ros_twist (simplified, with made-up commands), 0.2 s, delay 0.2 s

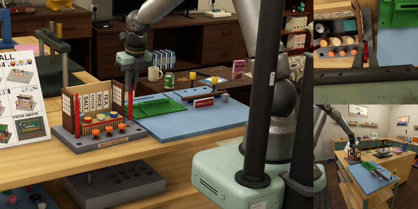R 504 189 165, 17 1 -98, 6 -100 0, 11. Base. Camera -898 950 701, 80 -49 -35, -51 -86 4

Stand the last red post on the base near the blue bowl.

twist: {linear: {x: 0.002, y: 0.002, z: -0.001}, angular: {x: 0.00, y: 0.00, z: 0.00}}
gripper: {position: 0.000}
cmd_vel: {linear: {x: 0.000, y: 0.000}, angular: {z: 0.00}}
